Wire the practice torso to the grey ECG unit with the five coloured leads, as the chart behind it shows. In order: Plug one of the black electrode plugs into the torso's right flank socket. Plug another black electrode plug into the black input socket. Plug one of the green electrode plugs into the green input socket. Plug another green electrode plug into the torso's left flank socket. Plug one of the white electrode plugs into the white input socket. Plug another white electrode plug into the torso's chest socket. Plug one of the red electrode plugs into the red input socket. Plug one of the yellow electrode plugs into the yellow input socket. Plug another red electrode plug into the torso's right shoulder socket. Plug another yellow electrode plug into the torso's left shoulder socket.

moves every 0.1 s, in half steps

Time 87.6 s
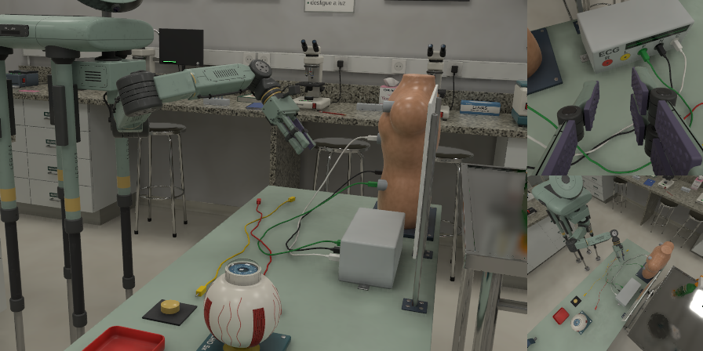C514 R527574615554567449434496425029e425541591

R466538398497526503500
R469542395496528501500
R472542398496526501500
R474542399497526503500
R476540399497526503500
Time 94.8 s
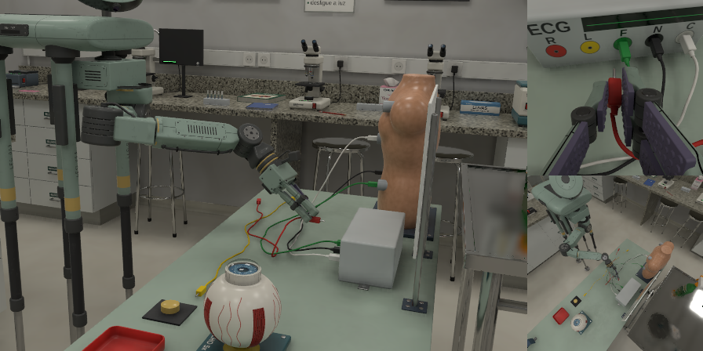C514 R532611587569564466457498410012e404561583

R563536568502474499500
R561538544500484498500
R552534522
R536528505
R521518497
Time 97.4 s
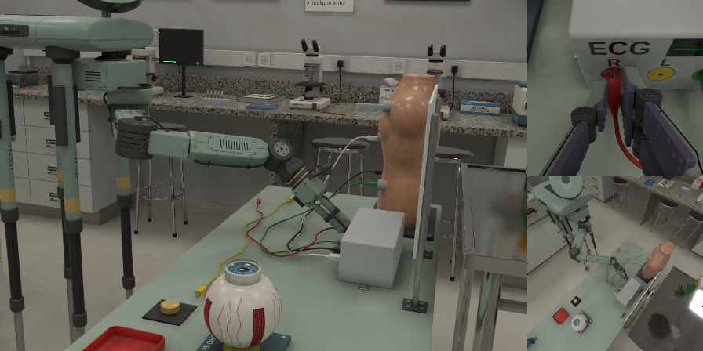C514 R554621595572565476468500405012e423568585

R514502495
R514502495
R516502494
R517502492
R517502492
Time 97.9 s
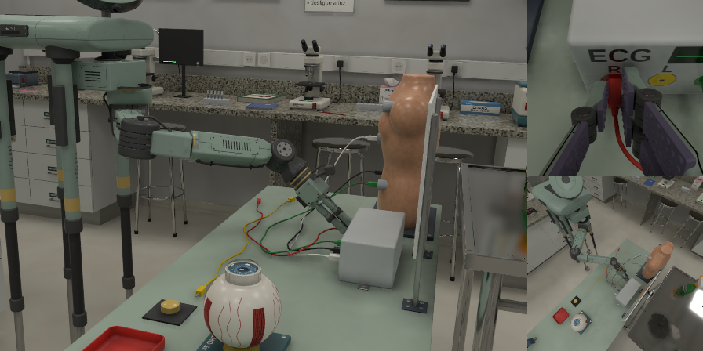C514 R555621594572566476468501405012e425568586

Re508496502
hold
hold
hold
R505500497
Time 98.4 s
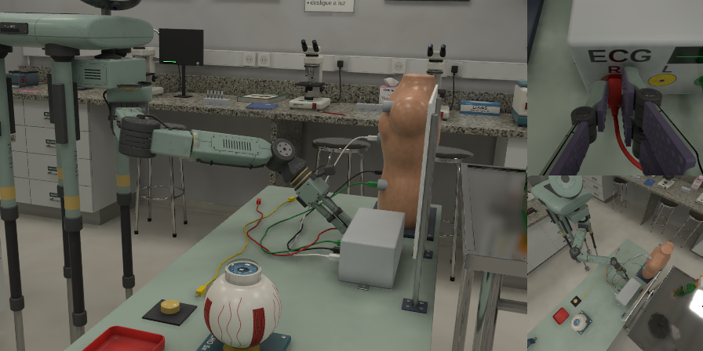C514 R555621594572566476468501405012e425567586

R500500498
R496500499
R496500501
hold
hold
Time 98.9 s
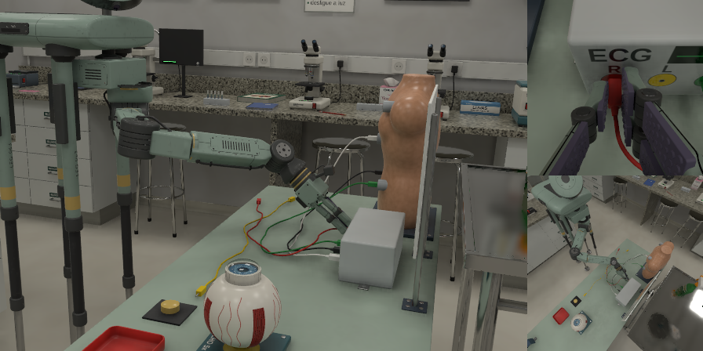C514 R555621594573565476468500405012e424567586

R496498499500500502514
R498498500
hold
hold
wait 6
R498502500
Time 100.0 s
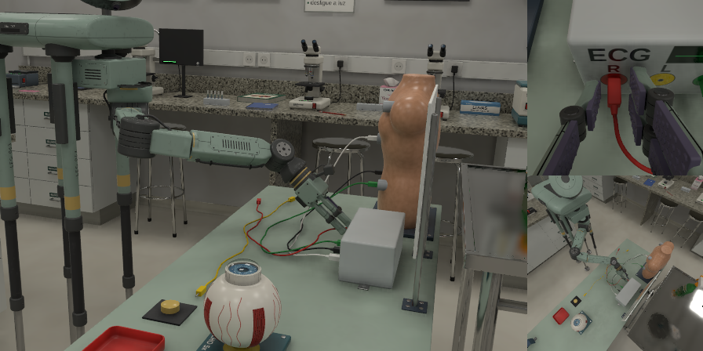C514 R555621594572565476468500405026e424567586

hold
hold
hold
R491492504500500500503
R478482505
R459468506500502500500
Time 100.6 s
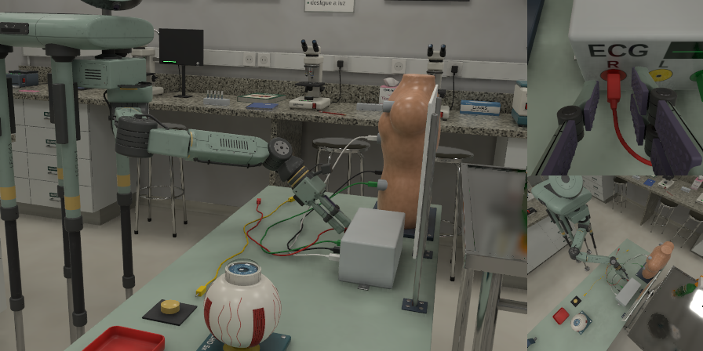C514 R553619595572565476468500405029e422566585

R445462505500504500500
R428456498500514500500e443470490
R416456489500526502500e450462495
R421464480497534503500
R424474473497540503500
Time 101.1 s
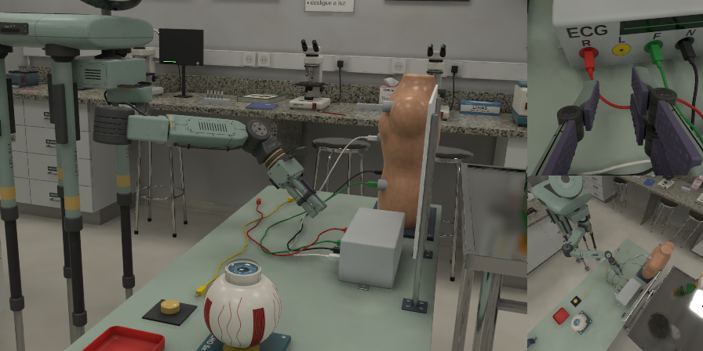C514 R534609593567565464453499412029e409559583

R429478463497540503500
R431484456497540503500
R436490451497540503500
R439496447497540503500
R442500444499540504500e495484503
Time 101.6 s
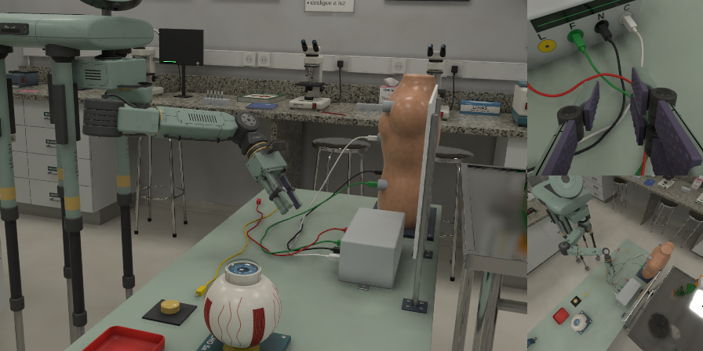C514 R517605582549565442426496433029e404555584

R443502440499542504500
R448504437497540505500
R448508435497540505500
R449508433499540504500
R450510438499540504500
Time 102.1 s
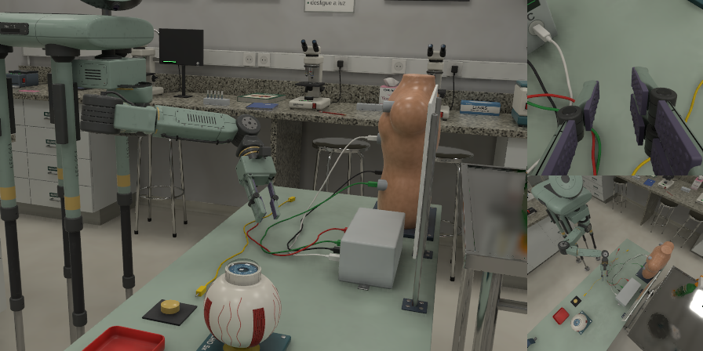C514 R503606566523565428407493463029e403553584

R450512436499540504500
R452512436499538504500
R453514434499538504500
R453516434500540506500
R455518435500540506500
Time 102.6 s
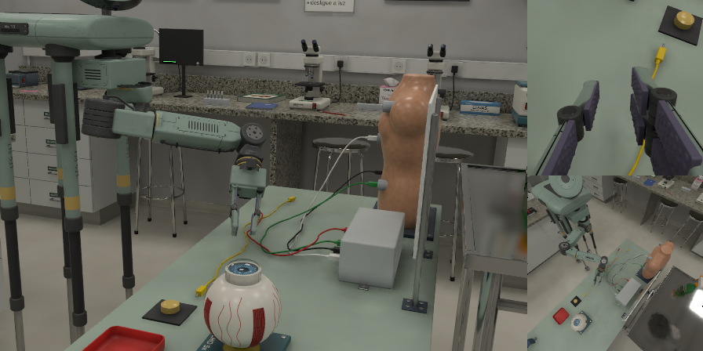C514 R490610549494566425401489498029e405556583

R455520435499538504500
R454526430499538504500
R456530431501536502500
R459532434501526502500
R467530444500514502500
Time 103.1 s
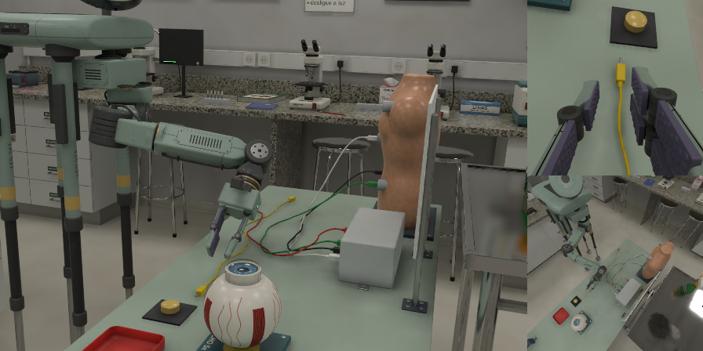C514 R478617531469566432405486529029e408561583

R475522459
R484516473498502500500
R493508488
hold
hold
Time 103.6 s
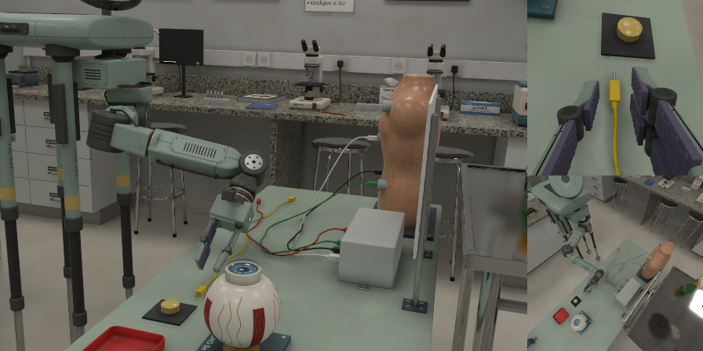C514 R474620525467565432406486532029e407563583

hold
R499508498
R495518495
R492530490500498500500
R491536487
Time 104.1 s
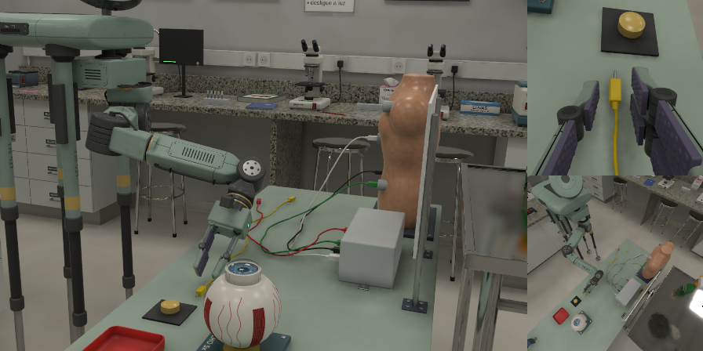C514 R473625524467565432406486531029e407565583

R491534487500498500500
R492528490
R493518494
R497512497
R499504498
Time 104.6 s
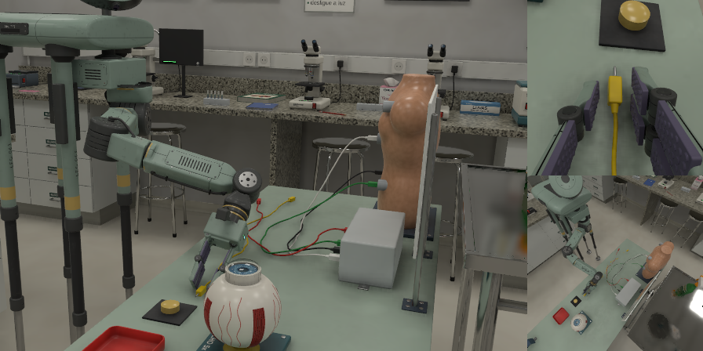C514 R472630522468565431406486530029e406568582

hold
R499502498500500500471
hold
hold
hold
hold
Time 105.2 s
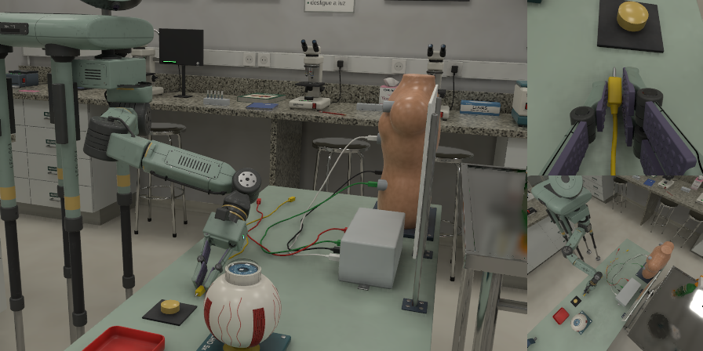C514 R471630522468565431406485531013e406568582

hold
hold
hold
hold
hold
R502490500
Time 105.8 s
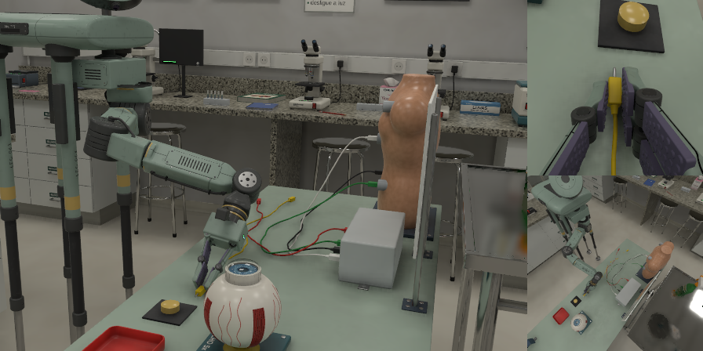C514 R471630522468565431406485531012e406568582

R503474503500498500500
R510452511500496500500
R517438521500492500500
R530436537500480498500
R537442549499468498500
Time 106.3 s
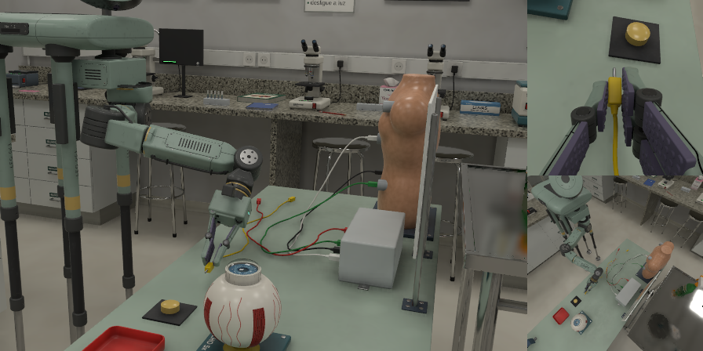C514 R476616527476565428403487520012e404561583

R543454556499462496500
R545468559501462496500
R547478559501462496500
R547484559501462496500
R549486558501462496500
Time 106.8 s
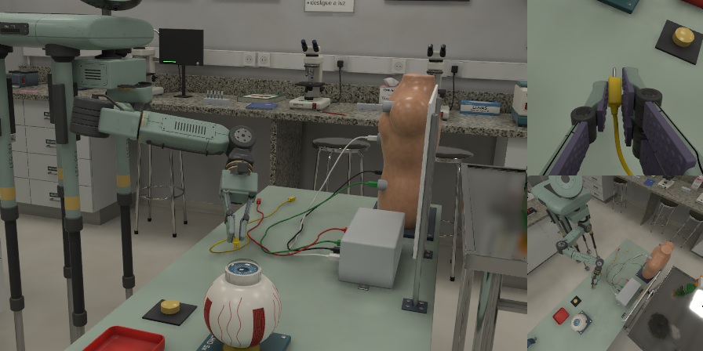C514 R487610541501565424401489489012e397555583

R549490560501460496500
R548496562501460496500
R548498562501460496500
R551500560501460496500e487496501
R549502558503460497500
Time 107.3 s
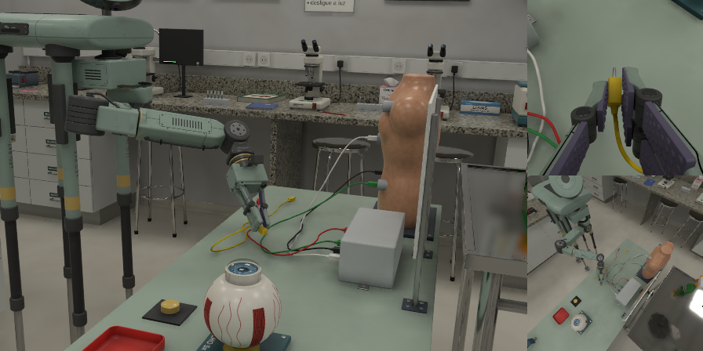C514 R501608558532565431412493452012e394554584

R549502558503462497500
R551504558503460497500
R552506555503460497500
R553506553503460497500
R557508554503460497500e507508498
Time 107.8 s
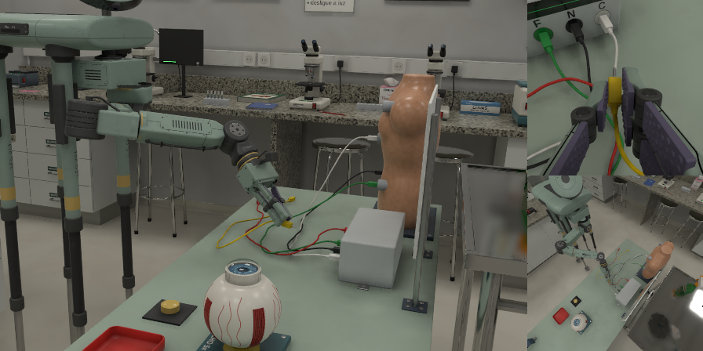C514 R515609573555566448434496425012e394556583

R559510550503460497500
R560514546505462497500
R562518541505462497500
R569526536503464497500
R578534532503468497500e556520500
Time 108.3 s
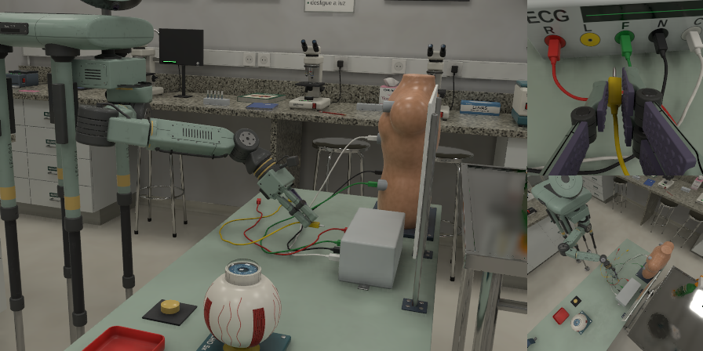C514 R532614584570565472463500407012e401560583

R571536520502480499500
R560534507
R540526498
R522518495
R507508496
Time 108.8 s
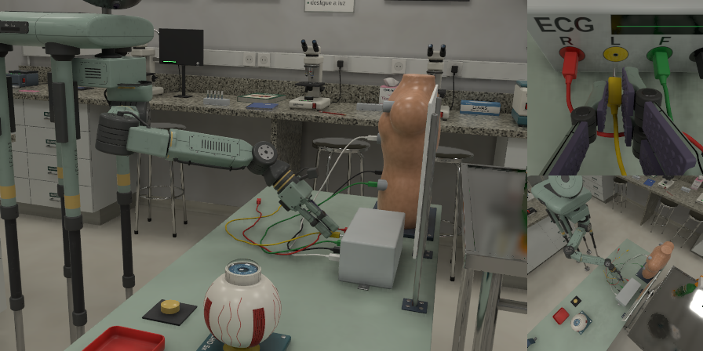C514 R544621585572565477469500405012e412565583

R502504499
hold
hold
R505498497
R511498497
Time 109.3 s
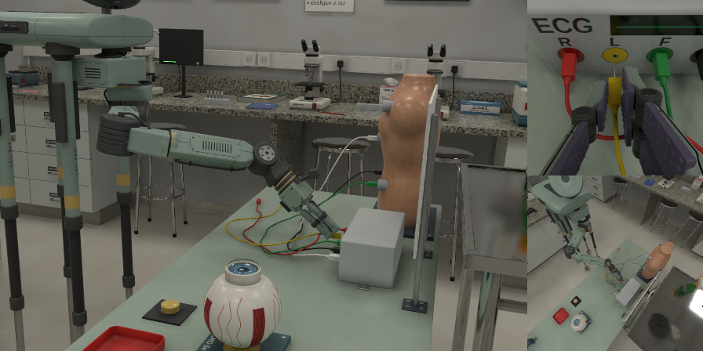C514 R545621585572565477469500405012e413565583

R514498495
R514498495
R512498495
R509500496
R506500500
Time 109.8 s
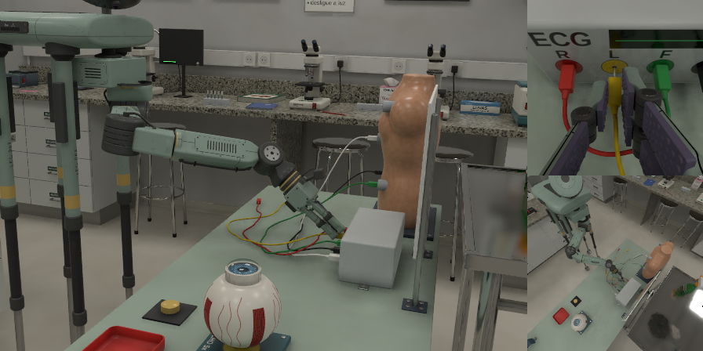C514 R548621584572565477469500405012e416565584

R506500500
R507500498
R507500498
hold
R502500499
R502500499498500500500
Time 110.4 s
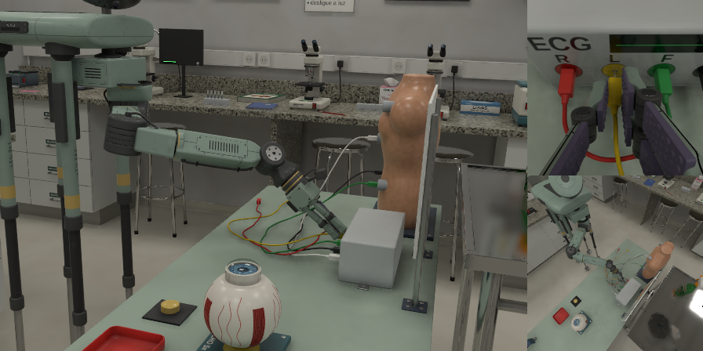C514 R549621584572566477469500405012e417565584

hold
hold
R507500498
R511500497
R514500495
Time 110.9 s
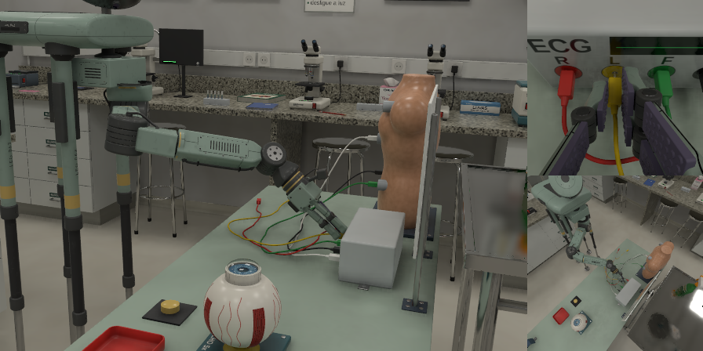C514 R550621583572566476469500405012e418565584

R514500495
R514502495
R516502494
R516502494
R516502494
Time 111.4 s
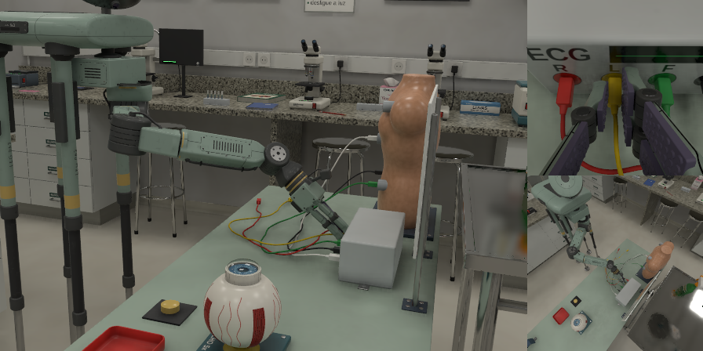C514 R551621583571566476469500405012e420565585

hold
hold
R507500498e504500501
R500500500e498498500
R498500500
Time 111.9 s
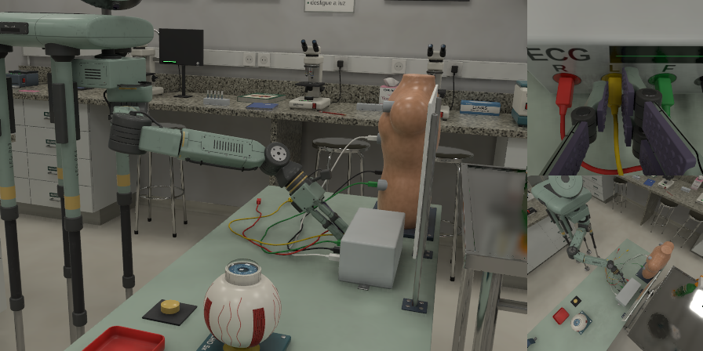C514 R551621583571566476469500405012e419564585

R496500501
hold
hold
R498498501502500500514
R500498500
